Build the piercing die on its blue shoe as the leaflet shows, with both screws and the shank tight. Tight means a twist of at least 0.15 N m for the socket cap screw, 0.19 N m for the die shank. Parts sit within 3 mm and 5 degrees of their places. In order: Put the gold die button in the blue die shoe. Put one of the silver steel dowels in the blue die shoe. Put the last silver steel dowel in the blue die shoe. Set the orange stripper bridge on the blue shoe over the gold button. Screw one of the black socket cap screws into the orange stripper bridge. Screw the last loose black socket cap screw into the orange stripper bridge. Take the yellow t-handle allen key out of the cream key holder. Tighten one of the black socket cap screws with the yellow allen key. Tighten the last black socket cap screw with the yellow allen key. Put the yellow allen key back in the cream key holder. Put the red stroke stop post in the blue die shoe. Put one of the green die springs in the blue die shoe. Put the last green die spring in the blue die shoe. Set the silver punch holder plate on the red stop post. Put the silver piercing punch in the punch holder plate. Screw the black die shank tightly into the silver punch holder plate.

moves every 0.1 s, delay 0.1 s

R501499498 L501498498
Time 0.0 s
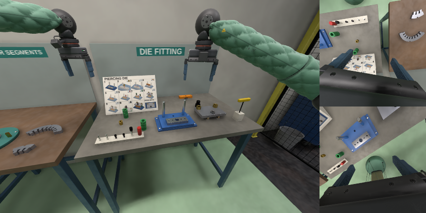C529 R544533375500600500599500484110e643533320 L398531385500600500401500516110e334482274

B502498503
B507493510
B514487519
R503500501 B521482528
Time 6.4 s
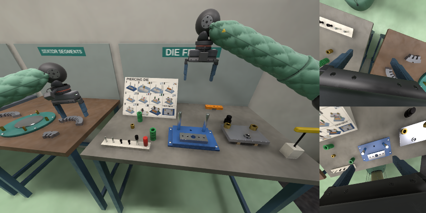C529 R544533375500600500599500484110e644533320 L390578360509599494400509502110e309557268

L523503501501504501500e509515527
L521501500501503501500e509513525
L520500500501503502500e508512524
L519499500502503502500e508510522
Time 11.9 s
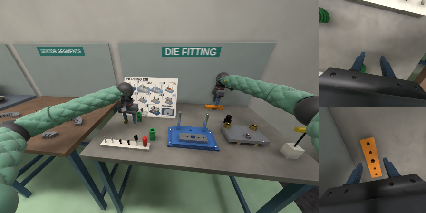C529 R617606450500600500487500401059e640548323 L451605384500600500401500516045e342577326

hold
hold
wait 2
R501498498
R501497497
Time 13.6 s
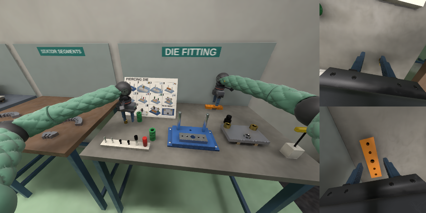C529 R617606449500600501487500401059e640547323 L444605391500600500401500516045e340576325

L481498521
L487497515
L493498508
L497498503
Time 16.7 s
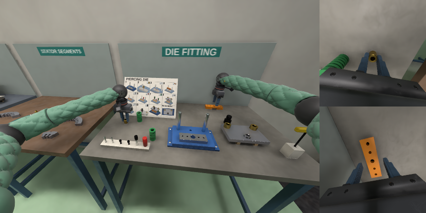C529 R617606449500600500487500401059e641547323 L438611397500600500401500516024e339577322

L527476488e518496520
L540481482
L548487479
L551491477e530497529
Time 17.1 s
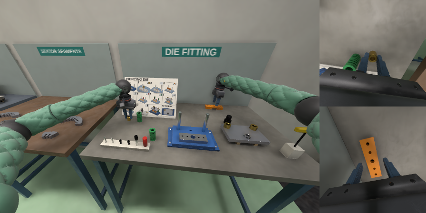C529 R617606449500600501487500401059e640547323 L450603392500600500401500516024e346577331

L552491476e532488530
L551491476e533489529
L552491475e534485529
L551491476e538485529
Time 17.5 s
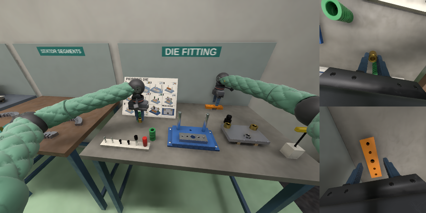C529 R617606449500600500487500401059e640547323 L469600384500600500401500516024e355572339

L552490476e542491529
L551491477e542496527
L551491476e544484526
L551492476e546484525
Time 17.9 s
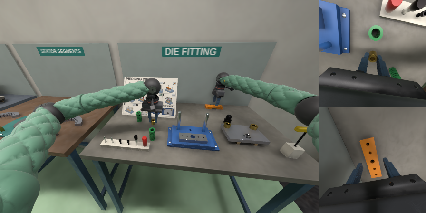C529 R617605449500600500487500401059e640547323 L491597374500600500401500516024e370566350

Re489504508 L551491476e549490523
L551491476e549497521
Re488503510 L550490477e552497520
L549493476e551498517
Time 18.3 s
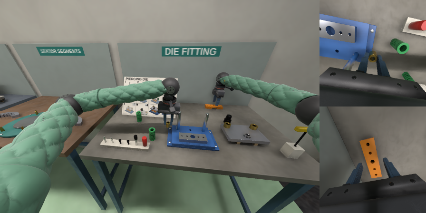C529 R617607449500600501487501401059e640547323 L512595365500600500401500516024e389561360

Re488510510 L550493476
R499495500500500499500 L549489478
L543496479e547499510
Re489506509 L531502485e533501506
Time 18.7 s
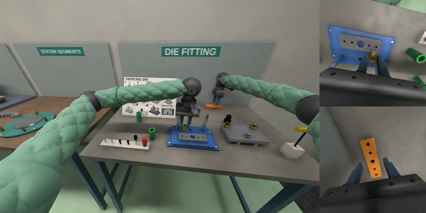C529 R617605449500600500487500401059e639546323 L536590354500600500401500516024e416556368

R499497498500500500500 L515514491
L504516496
L499512499
L499504500
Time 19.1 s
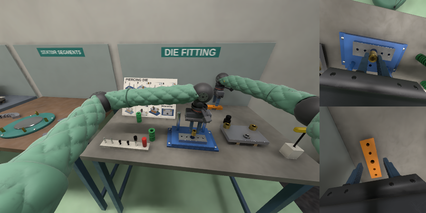C529 R617607449500600500488500401059e639547323 L542597351500600500401500516024e420561368

hold
hold
hold
hold
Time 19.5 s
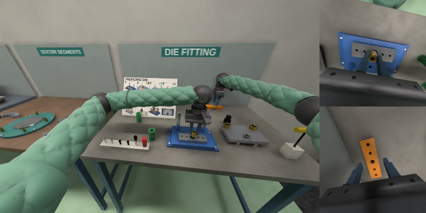C529 R617606449500600500488500401059e639547323 L543598351500600500401500516024e420562368

hold
L498498499
L497499500
hold
hold
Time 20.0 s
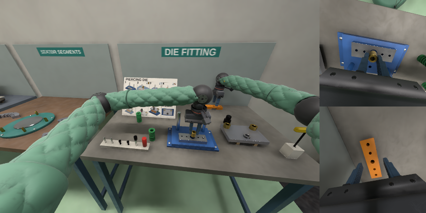C529 R617606449500600500488500401059e639547323 L542598351500600500401500516024e419562368

hold
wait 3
L498502499
L498506499
L498507499
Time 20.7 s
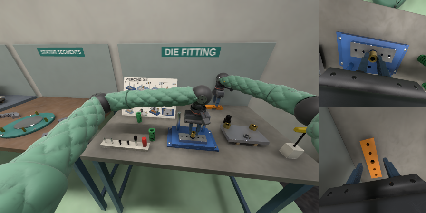C529 R617606449500600500488500401059e639547323 L542600352500600500401500516024e419563368

L499506499
hold
hold
hold
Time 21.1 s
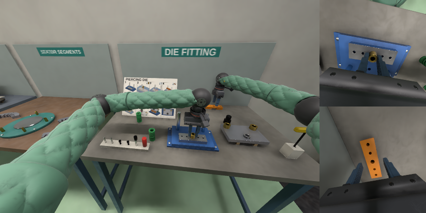C529 R617606449500600500488500401059e639547323 L542602352500600500401500516024e419564368

hold
L499502499
L499506499
L499506499
L499504499
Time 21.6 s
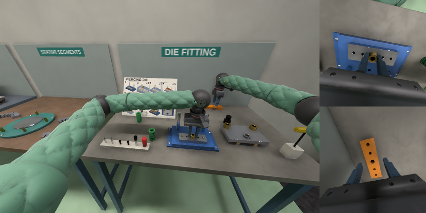C529 R617606449500600500488500401059e639547323 L542604352500600500401500516024e419565368

L499502499
hold
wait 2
L499499499500500500514
L499499499500500500513
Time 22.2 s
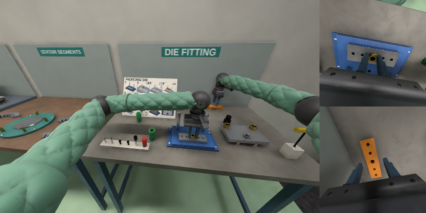C529 R617606449500600500488500401059e639547323 L542605352500600500401500516024e419566368

hold
hold
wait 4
L499493499
L497486499
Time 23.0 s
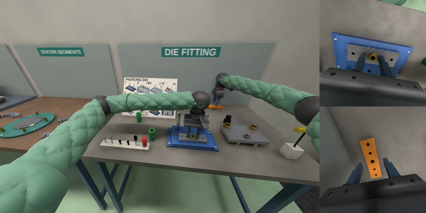C529 R617606449500600500488500401059e639547323 L542605352500600500401500516037e419565368

L490477499500504500500
L479472499500509500491
L464478498500516500500
L451489498500521500500
